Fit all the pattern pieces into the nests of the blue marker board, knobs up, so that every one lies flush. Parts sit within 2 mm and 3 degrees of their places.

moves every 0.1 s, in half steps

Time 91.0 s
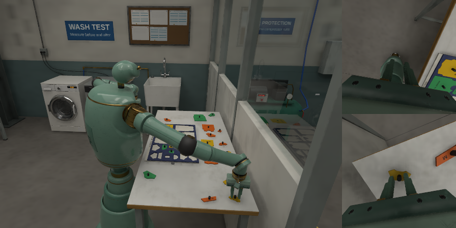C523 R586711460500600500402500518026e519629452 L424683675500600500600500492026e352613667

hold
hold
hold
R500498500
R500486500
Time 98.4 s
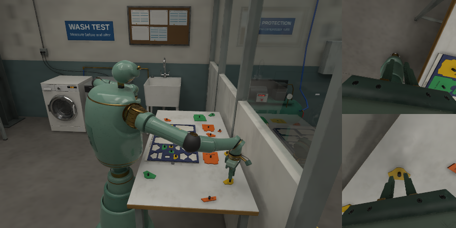C523 R588704490500600501441501419025e524629460 L424683675500600500600500492026e352613667

R500512502
hold
R500502502500500500500
hold
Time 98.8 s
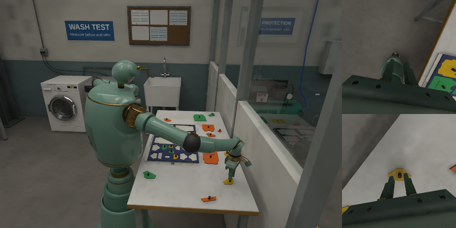C523 R588705490501600501441501419025e524630460 L424683675500600500600500492026e352613667

hold
hold
R496500501
R494502501
R494506501
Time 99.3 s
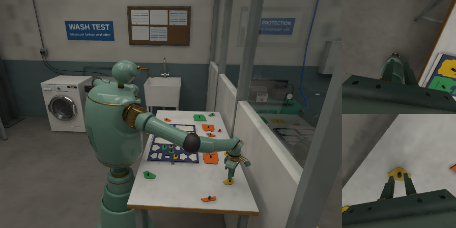C523 R587705490501600501441501419025e524630460 L424683675500600500600500492026e352613667

R496512501
R498518500
R498522500
R498520500
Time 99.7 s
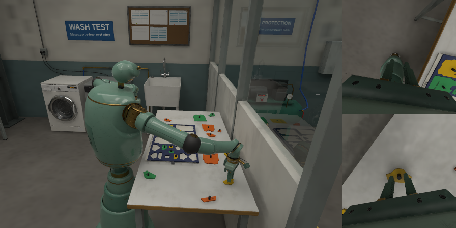C523 R587709491500600501441501419025e524632461 L424683675500600500600500492026e352613667

R500514500
hold
R500502500
hold
hold
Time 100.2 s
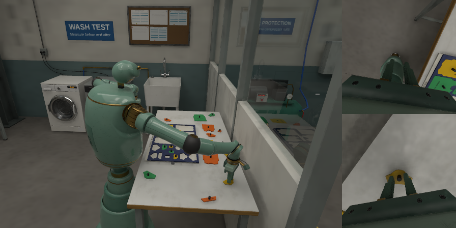C523 R587711491501600501441501419025e524633461 L424683675500600500600500492026e352613667

R500498500500500500474
hold
hold
hold
R498498500
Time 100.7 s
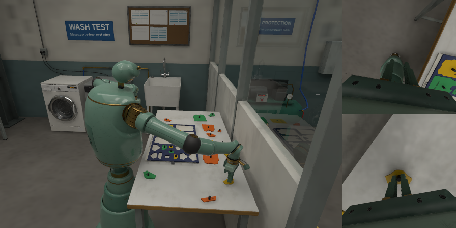C523 R587711491501600501441501419010e524633461 L424683675500600500600500492026e352613667

R498486500
R498470500
R492456510500508500500
R483446522500520500500
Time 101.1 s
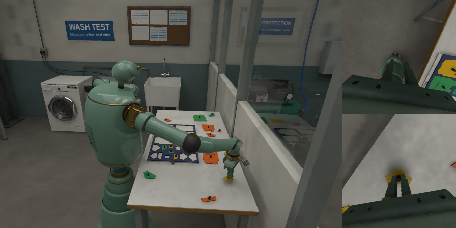C523 R586705492501600501440501420010e523630459 L424683675500600500600500492026e352613667

R467446546500540500500
R452452570500560502500
R436472590500576502500
R428492600502586502500e512488516
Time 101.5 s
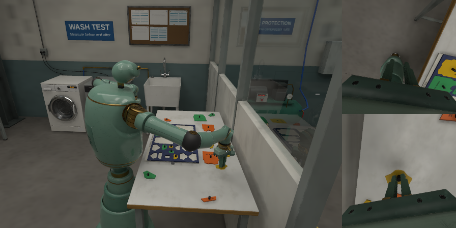C523 R575696508502600500410502457010e523626457 L424683675500600500600500492026e352613667

R426500607502590502500
R424500609503592503500
R424500609501592504500
R424500608500594502500
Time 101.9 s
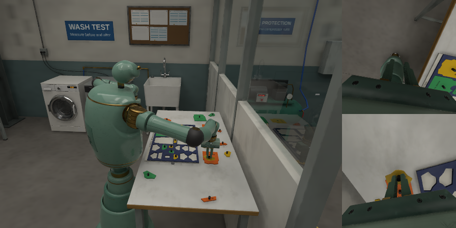C523 R562696527501600500401501514010e527625465 L424683675500600500600500492026e352613667

R424500608500592502500
R424500608502592502500
R426500607502592502500
R427500605502590500500e519490594
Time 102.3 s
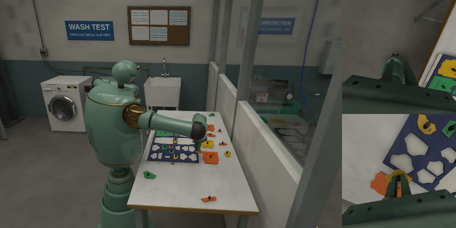C523 R546696550501600500432500573010e532625480 L424683675500600500600500492026e352613667

R426504607500578502500e515490601
R427510605502564502500
R438524588502540500500
R450532571502520500500
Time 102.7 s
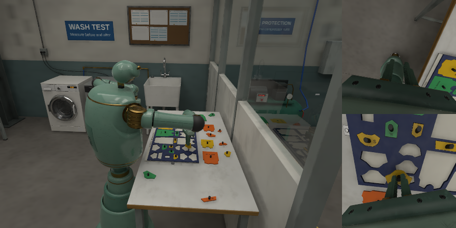C523 R532699572501600500471500596010e534624501 L424684675500600500600500492026e352613667

R469534542
R484530520
R497520505
R498512500
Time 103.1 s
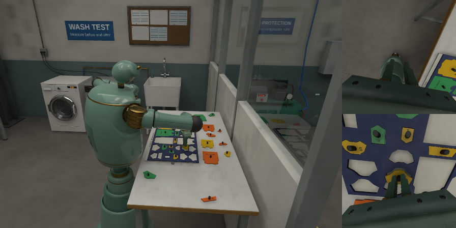C523 R527705578500600501474499597010e533629508 L424683675500600500600500492026e352613667

R500506500
R500504500
hold
hold
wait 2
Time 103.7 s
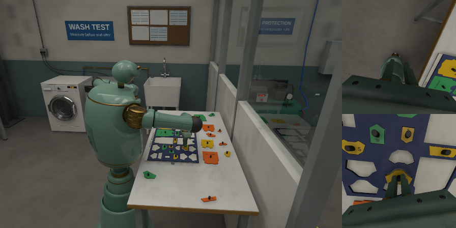C523 R527706578500600501474499597010e533629508 L424683675500600500600500492026e352613667

R498500500
R498502500500502498500
R498504498
R498508498
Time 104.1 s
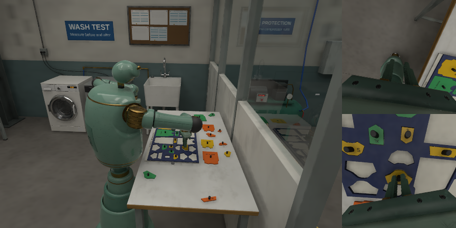C523 R527707578501600500475500597010e533630509 L424683675500600500600500492026e352613667

R500512500
R500510500
hold
hold
R500502498500500500515
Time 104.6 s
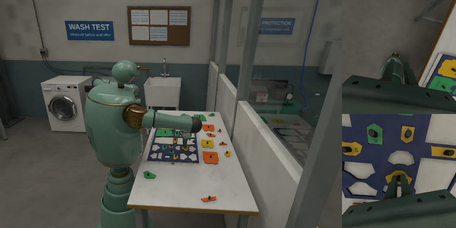C523 R527708578501600501475500597010e533631509 L424683675500600500600500492026e352613667

hold
hold
hold
R498490500
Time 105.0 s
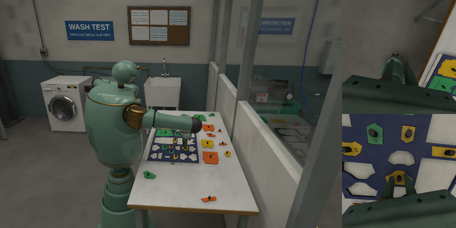C523 R527709578501600500475500597025e533631509 L424683675500600500600500492026e352613667

R498476500
R505462497500496500500
R513452493500488500500
R529452481500472500500
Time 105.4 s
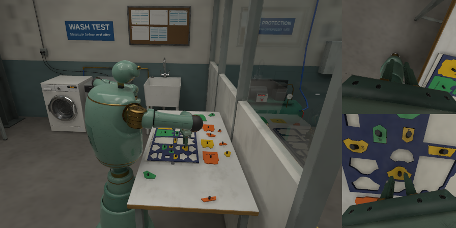C523 R528702577501600501471500596025e534627507 L424683675500600500600500492026e352613667

R548466469498452500500
R566482458498434500500
R579492451500422500500
R584498446500416500500
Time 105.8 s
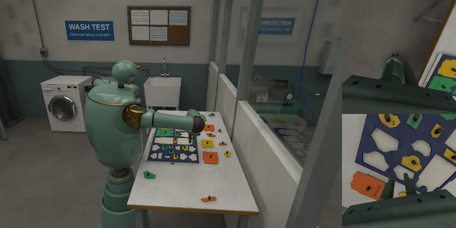C523 R541697569501600501432500574025e534626498 L424683675500600500600500492026e352613667

R586500444500414500500
R586500444498412498500
R588500445500412498500
R581506449500420498500
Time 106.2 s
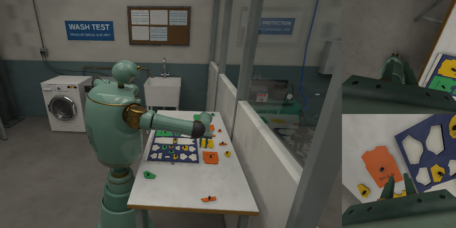C523 R560697557500600501402500519025e533629490 L424683675500600500600500492026e352613667

R566518458500432498500
R548526469500450498500
R525528484500474498500
R511524495500490498500
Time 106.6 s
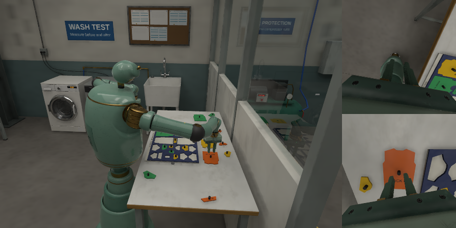C523 R570701551500600501401500483025e533633489 L424683675500600500600500492026e352613667

R502518500
R500510500
hold
R498502500
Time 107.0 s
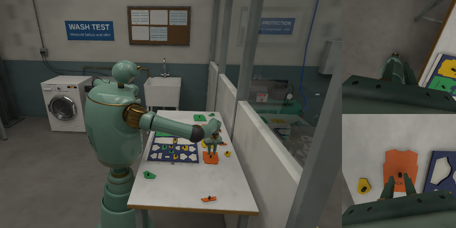C523 R571704550501600501402501481025e532634490 L424683675500600500600500492026e352613667

hold
hold
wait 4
R498500498
hold
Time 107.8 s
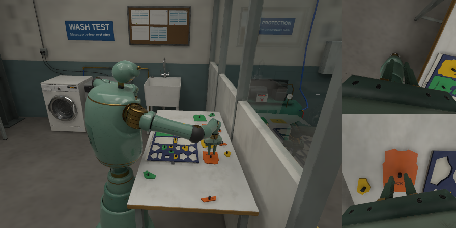C523 R570705550501600501402501481025e532634490 L424683675500600500600500492026e352613667

hold
hold
R498506502
R497514503
R497520503500498500500
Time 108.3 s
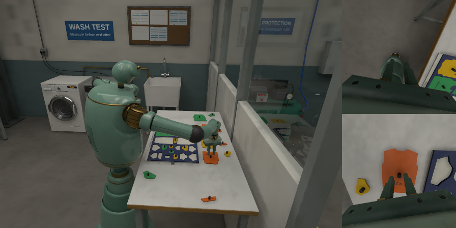C523 R570706551501600501402501481025e532635490 L424683675500600500600500492026e352613667

R498522500
R500518500
R500512500
R500506500
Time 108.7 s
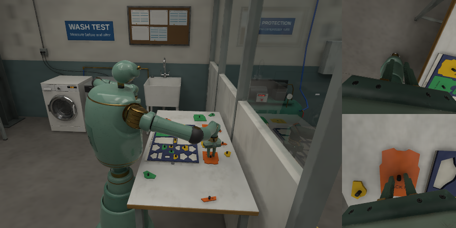C523 R570710551501600501402501480025e532637491 L424683675500600500600500492026e352613667

hold
hold
R500498500500500500474
hold
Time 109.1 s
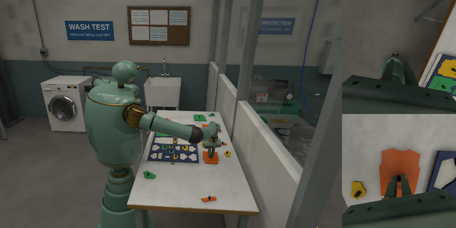C523 R570711551501600501402501480012e532637491 L424683675500600500600500492026e352613667

hold
hold
hold
R498484498
R496468501500502500500
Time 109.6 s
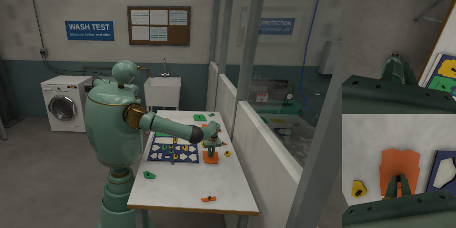C523 R570710551501600501402501480011e532637491 L424683675500600500600500492026e352613667

R489454507500508500500
R475448516500516500500
R448448534500532500500
R424454552500548502500
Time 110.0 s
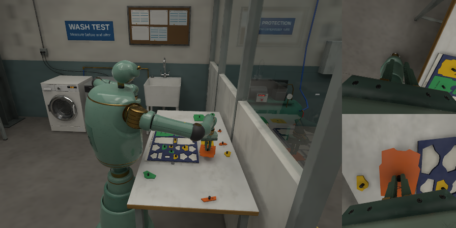C523 R562698556502600501400502498011e533632489 L424683675500600500600500492026e352613667

R402472565500560502500e507472531
R389490572500568502500
R384498578500572502500
R383498580500572502500
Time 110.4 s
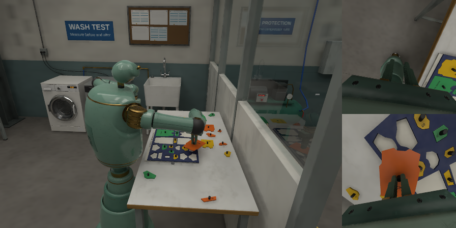C523 R539696572501600500411501546011e534627498 L424683675500600500600500492026e352613667

R382498578500572502500
R384498578500574502500
R384498578500574502500
R384498578500572502500
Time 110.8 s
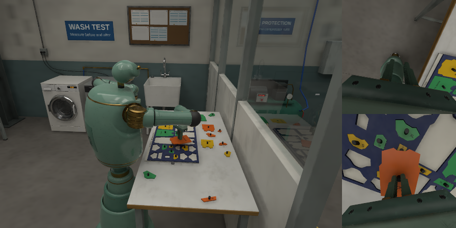C523 R515696588500600500448501585011e532624517 L424683675500600500600500492026e352613667

R384504578502562502500
R390512574502548502500
R402524565502532500500
R421532551502516500500
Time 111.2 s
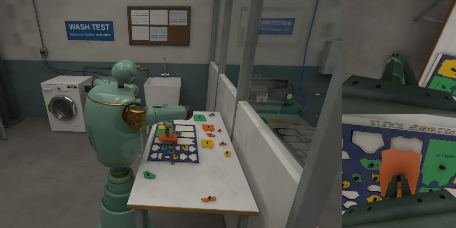C523 R493700603500600500476500597011e523624538 L424683675500600500600500492026e352613667

R452532531
R477528516
R493522504
R500514500
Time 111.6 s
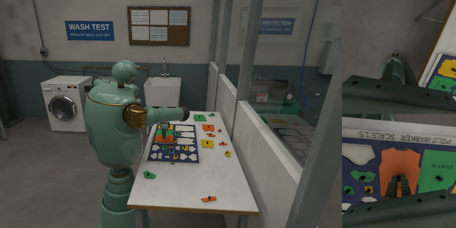C523 R488705607500600501477499597011e518628544 L424683675500600500600500492026e352613667

hold
R500502500
hold
R500500498
hold
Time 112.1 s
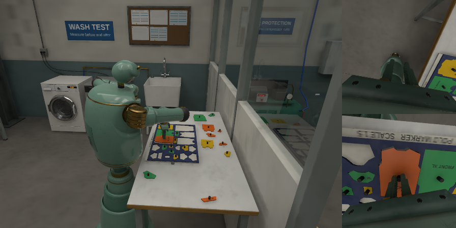C523 R488706607500600501477499597011e518629543 L424683675500600500600500492026e352613667

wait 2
R498500498
R495500495498500498500
R495500495
R498502498
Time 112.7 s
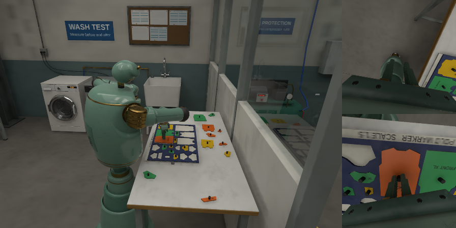C523 R487706606501600500477500597011e518629544 L424683675500600500600500492026e352613667

R500508500
R500510498
R500508498
R500504500
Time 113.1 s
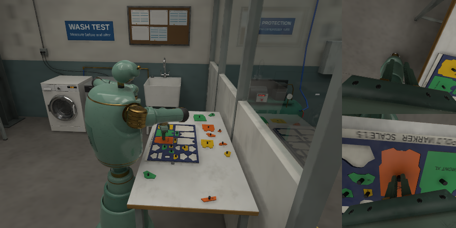C523 R487708606501600500477500597011e518630544 L424683675500600500600500492026e352613667

hold
hold
R500502498500500500515
hold
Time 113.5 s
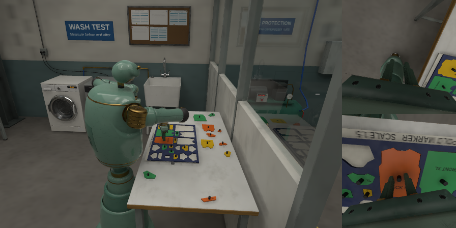C523 R487709606501600500477500597026e517631544 L424683675500600500600500492026e352613667

hold
hold
R500496500
R500488500
R500476500
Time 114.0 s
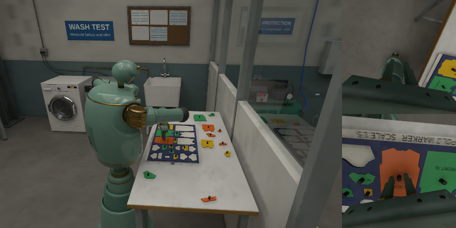C523 R487707606501600500477500597026e518630544 L424683675500600500600500492026e352613667

R500458500
R500444500
R500436500
R500438498
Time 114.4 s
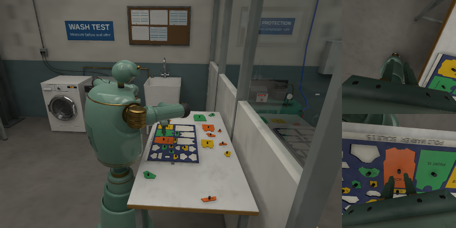C523 R487696606501600500477500597026e519623543 L424683675500600500600500492026e352613667

R498452498
R500468500
R500484500
hold
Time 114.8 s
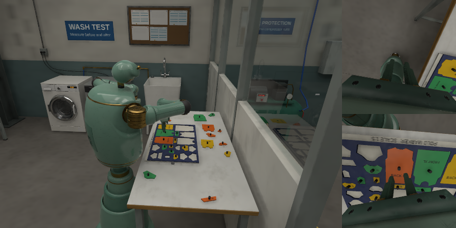C523 R487690606501600500477500597026e520617543 L424683675500600500600500492026e352613667

hold
B500500499
B499499492
B496499479
R500498498 B493498463
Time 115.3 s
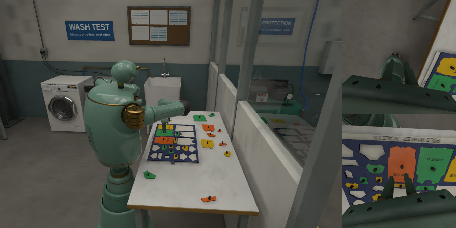C523 R489690602501600500481501598026e519617540 L428684674500600500599500487026e355613668

B491497450
B490497438
B488497431
B487496428
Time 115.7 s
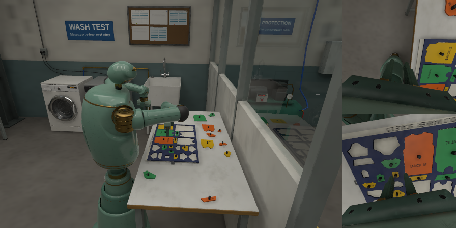C523 R495690584501600500499500600026e514617519 L449684666500600500595500469026e375613673

B487496428
B488496431
B490497439
B492497450
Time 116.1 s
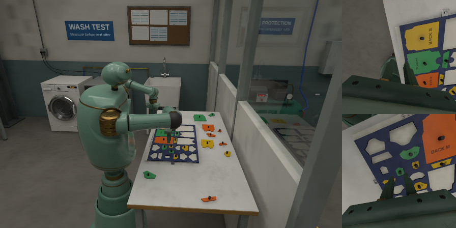C523 R498690566501600500517500599026e504617496 L467683655500600500588500453026e398613675

B494498464
B496499479
hold
hold
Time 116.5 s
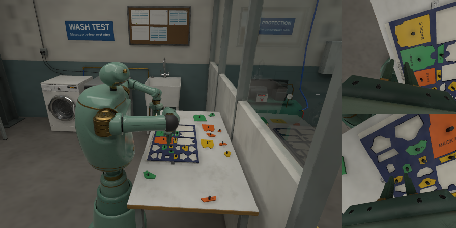C523 R498690559500600500524500597026e499617488 L473683649500600500585500447026e406613674

R500500500
hold
hold
E506499
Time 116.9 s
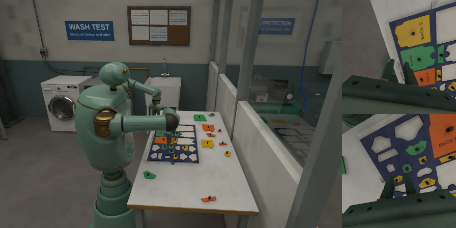C523 R498690559500600499524500597026e499617488 L473683649500600500585500447026e406613674

E525496
E555491
E589485
E619479
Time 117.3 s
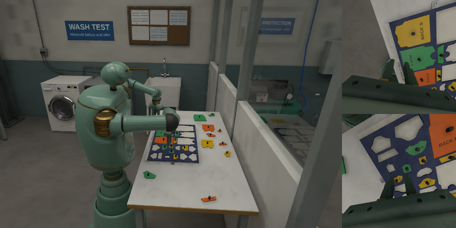C523 R498690559500600499524500597026e499617488 L473683650500600500585500447026e406613674

E640476
E648474
E644475
E628478
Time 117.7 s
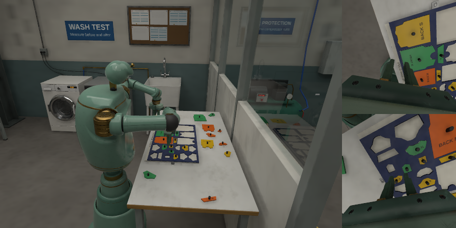C523 R498690559500600499524500597026e499617488 L473683650500600500585500447026e406613674

E601482
E566488
hold
hold
